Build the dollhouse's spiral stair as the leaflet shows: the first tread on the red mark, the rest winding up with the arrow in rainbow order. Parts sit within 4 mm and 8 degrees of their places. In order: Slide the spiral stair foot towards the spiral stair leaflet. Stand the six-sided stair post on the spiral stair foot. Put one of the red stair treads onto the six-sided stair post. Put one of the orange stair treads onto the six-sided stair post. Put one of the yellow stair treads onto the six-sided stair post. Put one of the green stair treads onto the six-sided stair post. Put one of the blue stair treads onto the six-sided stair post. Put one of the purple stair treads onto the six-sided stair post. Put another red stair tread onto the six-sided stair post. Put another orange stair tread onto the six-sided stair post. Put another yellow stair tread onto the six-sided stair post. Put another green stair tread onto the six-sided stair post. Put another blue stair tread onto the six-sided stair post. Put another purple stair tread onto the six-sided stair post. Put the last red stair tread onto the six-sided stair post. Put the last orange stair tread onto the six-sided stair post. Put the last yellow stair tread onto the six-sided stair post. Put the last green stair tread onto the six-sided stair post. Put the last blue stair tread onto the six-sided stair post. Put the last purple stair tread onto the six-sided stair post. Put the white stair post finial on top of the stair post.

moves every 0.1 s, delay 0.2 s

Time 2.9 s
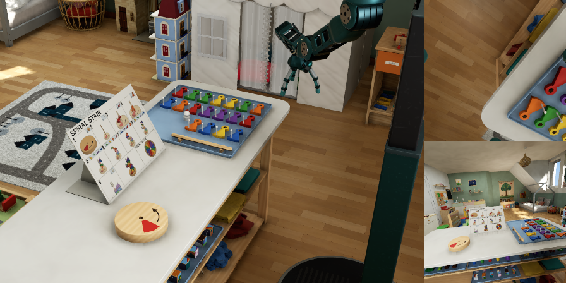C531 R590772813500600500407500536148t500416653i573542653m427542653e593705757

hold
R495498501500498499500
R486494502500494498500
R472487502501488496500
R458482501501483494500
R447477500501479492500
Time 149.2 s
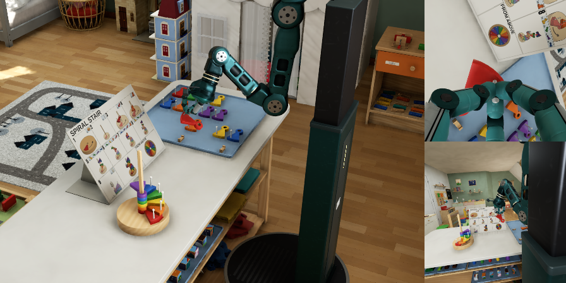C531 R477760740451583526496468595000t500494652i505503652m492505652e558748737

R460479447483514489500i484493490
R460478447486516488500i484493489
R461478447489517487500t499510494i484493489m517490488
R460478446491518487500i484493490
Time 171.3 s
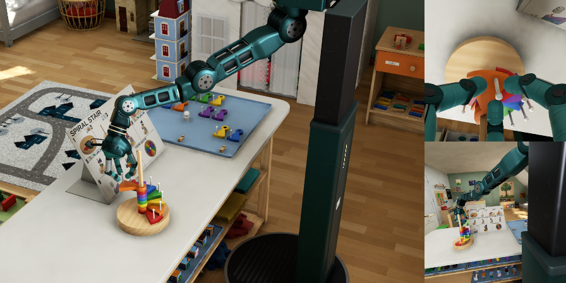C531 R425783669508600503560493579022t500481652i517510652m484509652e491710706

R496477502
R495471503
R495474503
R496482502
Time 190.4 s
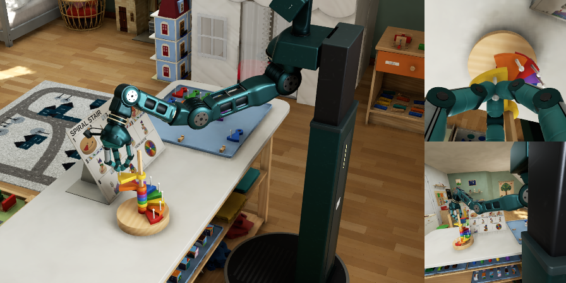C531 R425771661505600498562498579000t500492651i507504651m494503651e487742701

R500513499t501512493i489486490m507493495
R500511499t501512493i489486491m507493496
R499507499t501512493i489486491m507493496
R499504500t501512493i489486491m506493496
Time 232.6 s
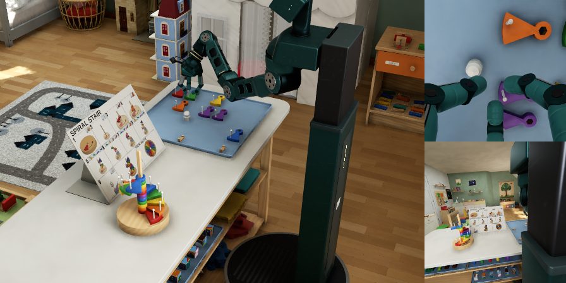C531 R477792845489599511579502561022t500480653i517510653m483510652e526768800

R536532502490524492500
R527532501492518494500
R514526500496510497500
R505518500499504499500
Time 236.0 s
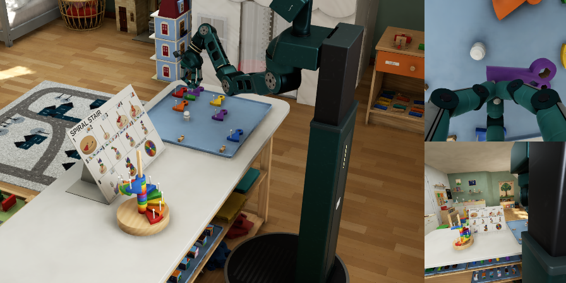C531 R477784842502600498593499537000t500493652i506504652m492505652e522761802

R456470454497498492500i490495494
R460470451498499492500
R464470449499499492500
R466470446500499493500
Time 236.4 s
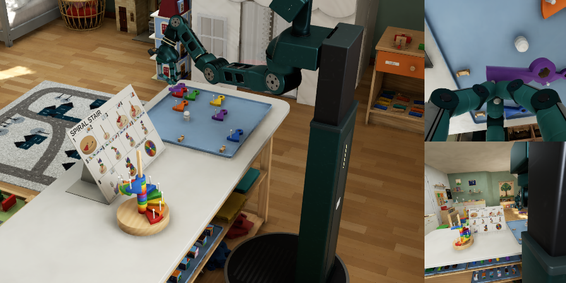C531 R457771824516598493590488541000t500493652i506504652m492505652e504745795

R469471444501499495500
R472475442501498496500
R475478440501497497500
R477481438502495498500
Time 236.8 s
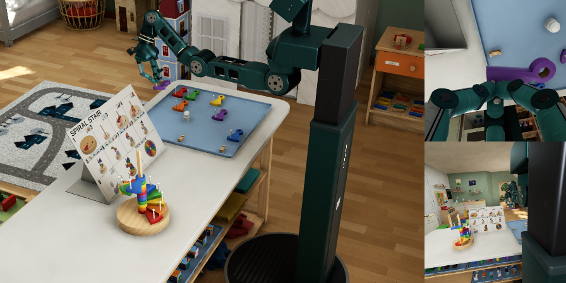C531 R444760804526596492588480543000t500493652i506504652m492505652e491731782

R479483436502494499500
R482485434502493500500
R486488433502492501500
R489490432502492501500
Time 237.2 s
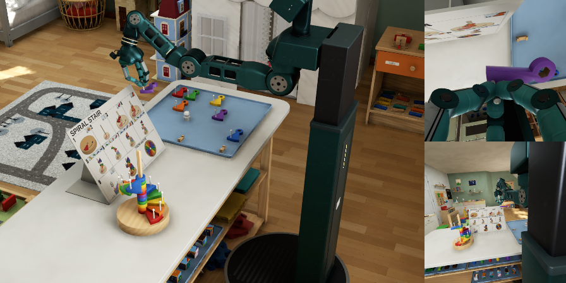C531 R432749773531595497584474548000t500493652i506504652m492505652e482724765

R492491432502491502500t500508496i489495494
R495492431501490502500i489495494
R499494431501490502500i489495494
R503494431501490503500i489495493
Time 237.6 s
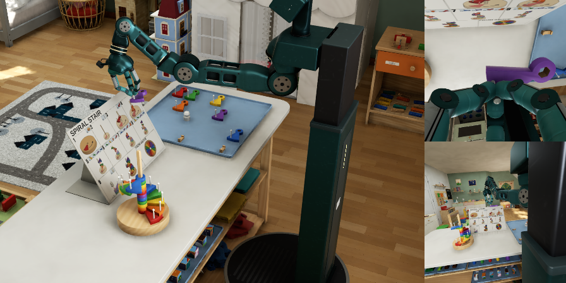C531 R427745744529596504578474557000t500493652i506504652m492505652e478722745

R507495431501490503500i489495493
R511496432500490503500i489495493
R514496432500489503500i490496494
R518496434500489503500i490496494
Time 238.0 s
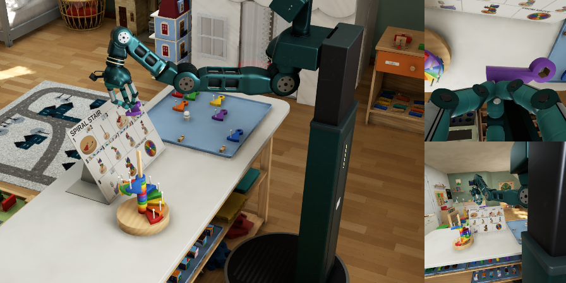C531 R428742713524596510569475568000t500493652i506504652m492505652e478722726

R522496435500489504500i489496494
R524497435499489505500i489496494
R524497436497490505500i489496494m513492492
R522498441496491505500i489496494
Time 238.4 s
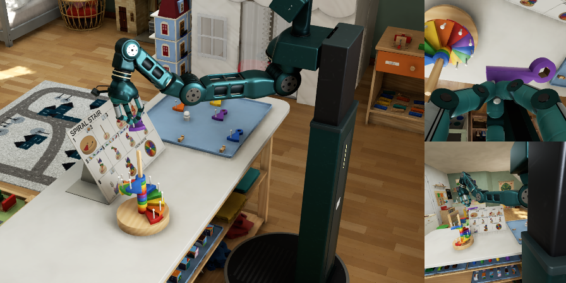C531 R435741684517598514558479579000t500493652i506504652m492505652e483724707

R519498448496492506500i489496494
R513500463496495505500i489496494m513492492
R508501480497497503500i489496494m513492492
R503502492i489496494m513492492
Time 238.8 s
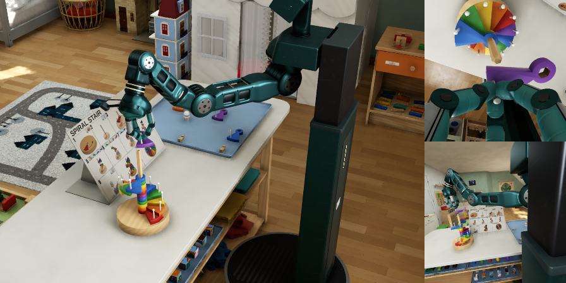C531 R445740658506599512547487587000t500493652i506504652m492505652e490726691

Ri489496494m513492492
Ri489496494m513492492
Ri489496494m513492492
R500499500i489496494m513492492
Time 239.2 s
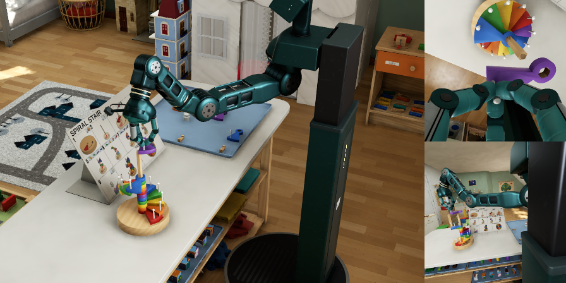C531 R447740652503600509545490589000t500493652i506504652m492505652e492727689

R497500494500501500500i489496494m513492492
R493500488i489496494m513492492
R493500487500501500500i489496494m513492492
R494501489t499508496i488496493m514491491
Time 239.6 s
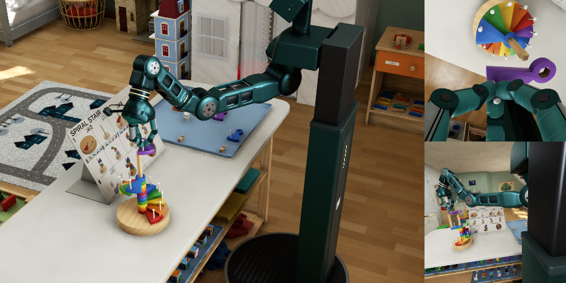C531 R446740650504599509546490588000t500493652i506504652m492505652e492726688

R497503494i489496494m513492492
R499505499i489496494m513492492
R500507500i489496494m513492492
R500508500i489496494m513492492
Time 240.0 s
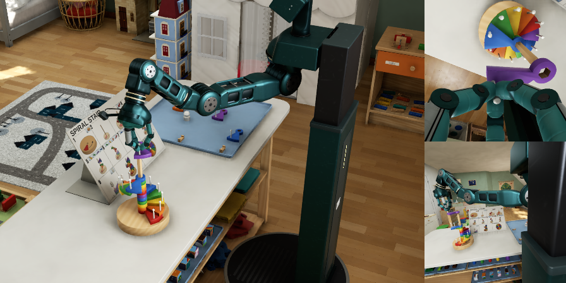C531 R444741646504599509547490588000t500493652i506504652m492505652e493721687

R500508500i489496494m513492492
R500509500i489496494m513492492
R500510501i489496494m513492492
R500511501i489496494m513492492
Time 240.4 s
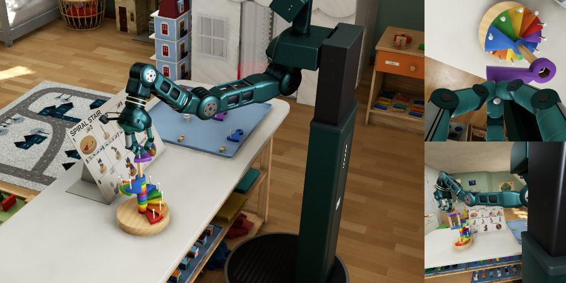C531 R444745646504600509547490588000t500493652i506504652m492505652e493725687

Ri489496494m513492492
R500502500t499507497i489496494m513492492
Rt499507497i489496494m513492492
R501500500t499507496i489496493m513492491
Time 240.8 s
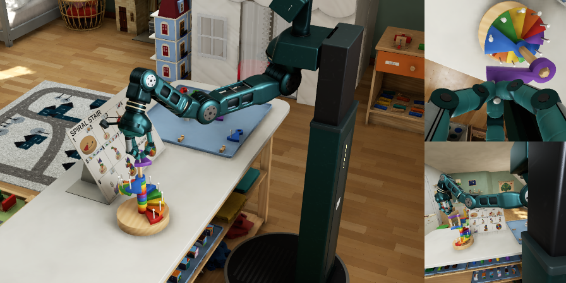C531 R444749647504600509547490588000t500493652i506504652m492505652e493729687

Rt499508496i489496494m513492491
Rt499508496i489496494m513492491
R500500500t499507496i489496494m513492492
R500503500t499507496i489496494m513492492
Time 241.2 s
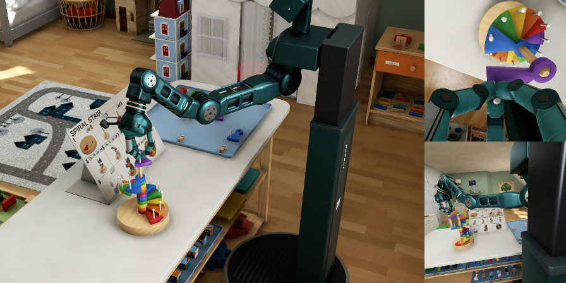C531 R444749646504600509547490588000t500493652i506504652m492505652e493729687

R500507500501500500500t499507496i489496494m513492492
R500513500i489496494m513492492
R500519500501500500500i489496494m513492492
R500523500501501501500t499507497i489496494m513492492
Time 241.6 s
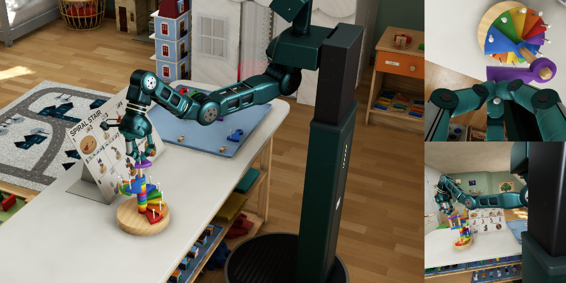C531 R444750646504599510547490588000t500493652i506504652m492505652e493730687

R501525500t499507497i489496494m513492492
R501523500501500500500i489496494m513492492
R500520501501500500500t499508496i489496494m513492492
R500517501t499508496i489496494m513492492
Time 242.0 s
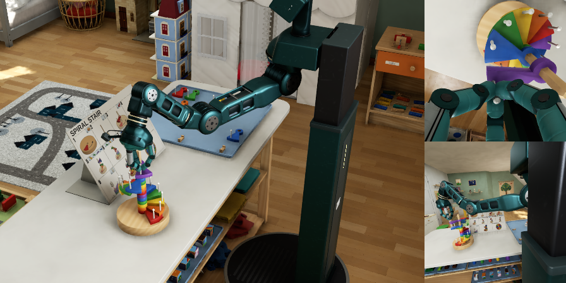C531 R444760646503599511547489587000t500493652i506504652m492505652e494738687

R500515500t499508496i489496494m513491492
R501512499t499507496i489496494
R501509499t499507496i489496494
R500506499t499507496i489496494m513491491
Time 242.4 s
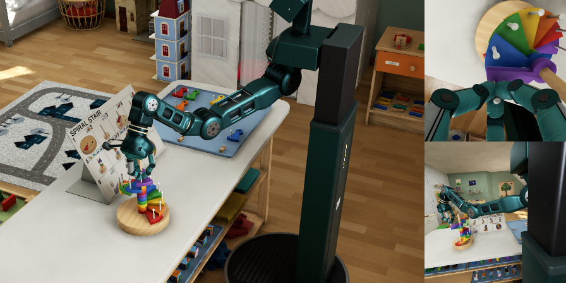C531 R444768646503599512547488587000t500493652i506504652m492505652e495744687

R500504499t499507496i489496494m513491491
Rt499507496i489496494m513491491
Rt499508496i489496494
Rt499508496i489496494
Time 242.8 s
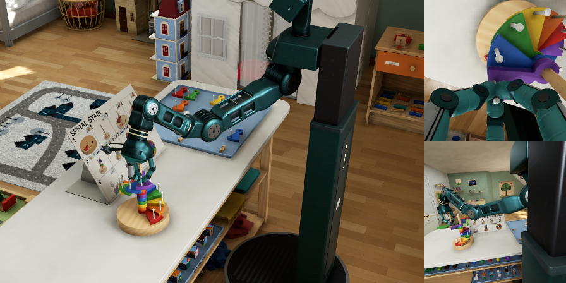C531 R444771646503599512547488587000t500493652i506504652m492505652e496746687

Ri489496494m513492492
Rt499506497i491497495m511493493
Rt500503499i496499498m505497497
Rt500499500i501500500m499500500
Rt500499500
Rt500498500i501501500m499501500
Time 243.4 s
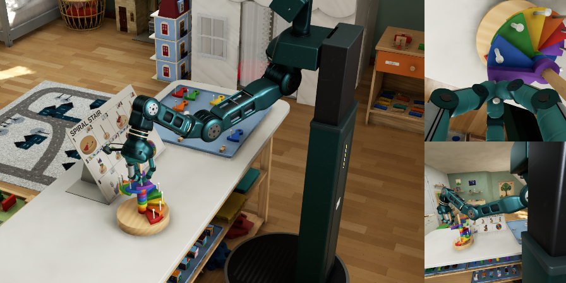C531 R444771646503599512547488587000t500493652i507504652m492505652e496746687

Rt500498500i502501500m499501500
Rt500495500i504502500m496502500
Rt500491500i508505500m492504500
Rt500492500m494503500
hold
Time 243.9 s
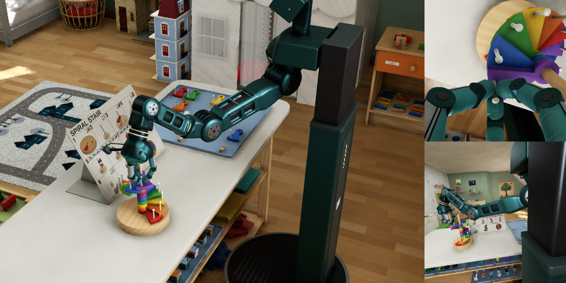C531 R444771646503599512547488587006t500489653i509505652m489506653e496746687

Rt500498500
Rt500499500
hold
hold
R500499500
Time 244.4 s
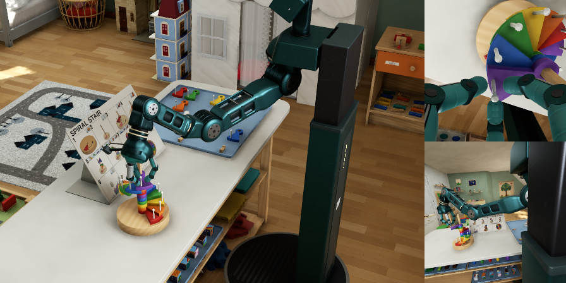C531 R444771646503599512547488587021t500481653i516509652m484509653e496746687

R500496500
R501492499
R501483495
R501472489
R500459485498500502500
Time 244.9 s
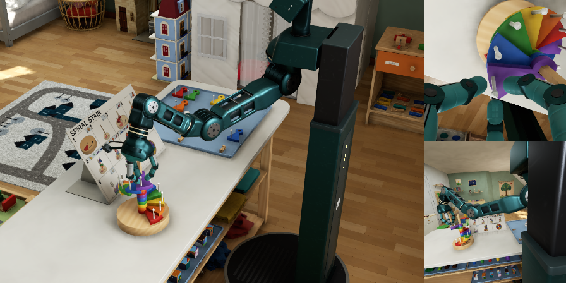C531 R444769646503599512547488587021t500481653i516509652m484510653e496745687

R500448483497500505500
R499441487495500507500
R497439492494500508500
R497451497494500507500
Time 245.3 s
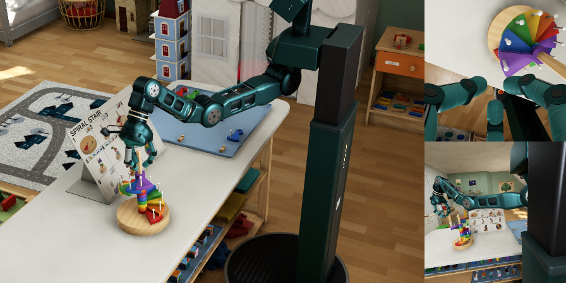C531 R444749639499600509548493588021t500481653i516509652m484510653e496730683

R498467499496500505500
R499484500
hold
hold
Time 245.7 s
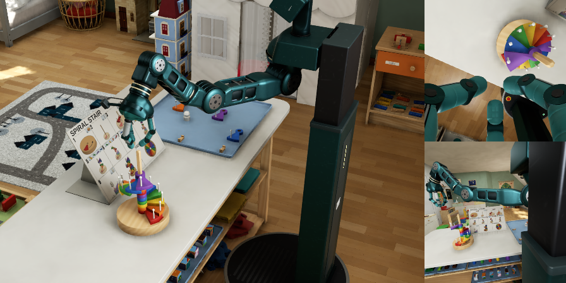C531 R443730637490599501548504588021t500481653i516509652m484510653e496717683

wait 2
B500500499
B499500493
B497500484
B495500473
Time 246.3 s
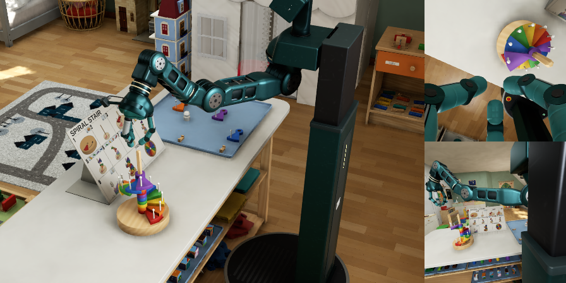C531 R443730637490599502548504588021t500481653i516509652m484510653e496716683

R500499501 B494500464
B493500456
B491500448
R500500501 B490501441
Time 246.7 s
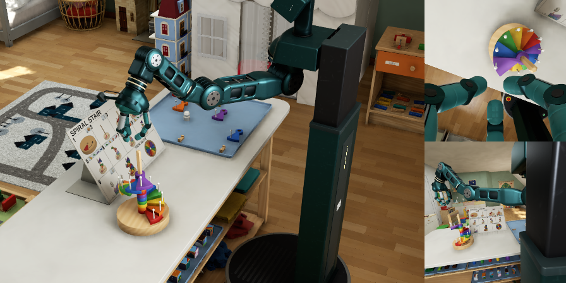C531 R438730647490599502554503584021t500481653i516509652m484510653e495716689

B489501434
B488501430
R500500501 B487501426
R500500501 B487501423
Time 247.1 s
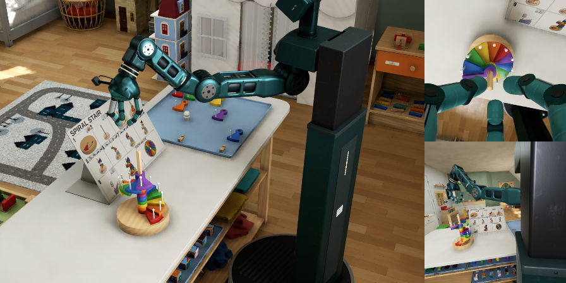C531 R431730668490599504566504575021t500481653i516509652m484510653e493716702

B486501421
B486501420
B486501420
R500499500500500501500 B487501421
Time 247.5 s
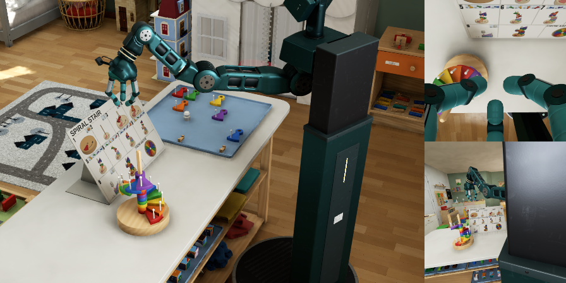C531 R426730705492599506583504555021t500481653i516509652m484510653e495716721

B487501424
R500500500 B488501428
B489501433
B490501440
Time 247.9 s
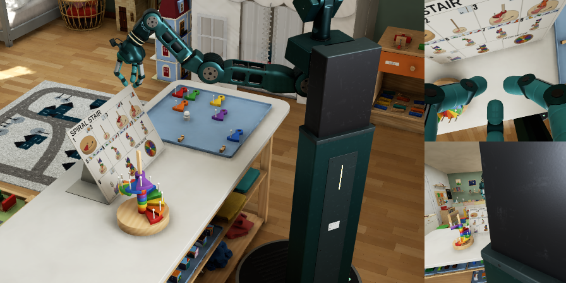C531 R430730740493599508594504534021t500481653i516509652m484510653e500716738

B491501446
R500500499 B492501454
B493501462
B495500471
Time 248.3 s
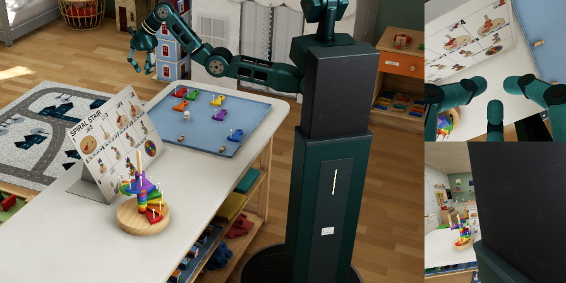C531 R439730766494599509599504515021t500481653i516509652m484510653e508716751

R500500499 B497500480
B498500489
R499500499 B503500496
R499500499 B514500500
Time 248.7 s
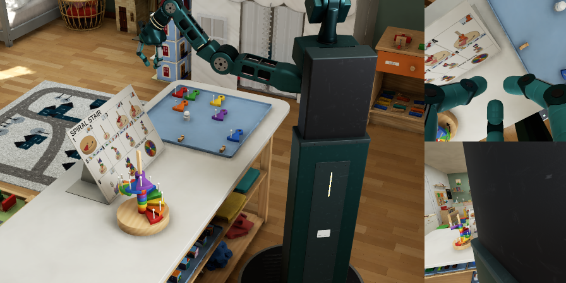C531 R445730777495599510600504507021t500481653i516509652m484510653e512717757

B529500500
B542500498
B552500498
B557500498
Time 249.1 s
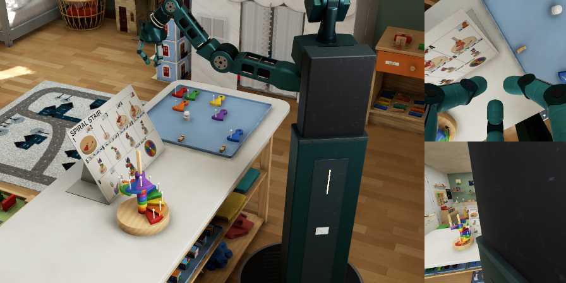C531 R445729782495599511600504506021t500481653i516509652m484510653e512717763

B558500498
B553500498
B545500499
B534500500
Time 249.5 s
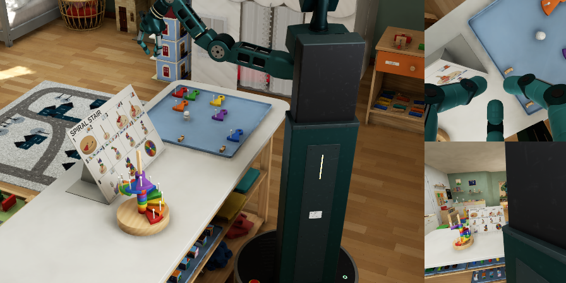C531 R442730809495599510600504505021t500481653i516509652m484510653e510717787

B519500500
B506500503
B499500513
B498500528
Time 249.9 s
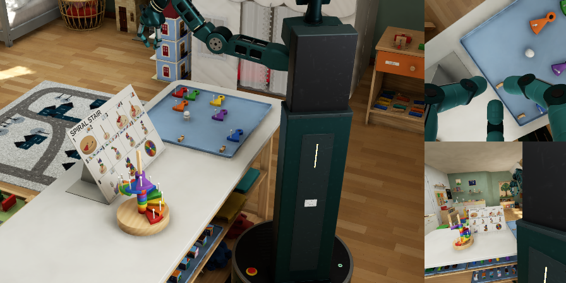C531 R441730824495599509600504505021t500481653i516509652m484510653e508716802

R499500498 B499500543
B499500555
B498500563
B498500570
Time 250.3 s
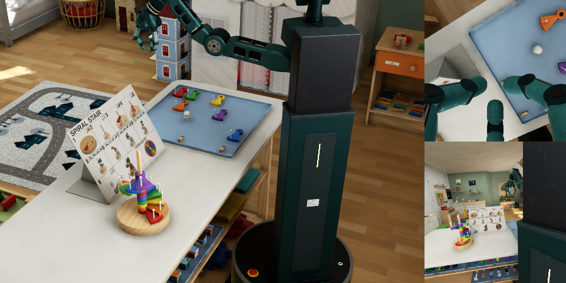C531 R436730812494599509599504512021t500481653i516509652m484510653e505716796

R501499497 B498500573
R501499498500499500500 B498500572
R500500501 B498500568
B498500562
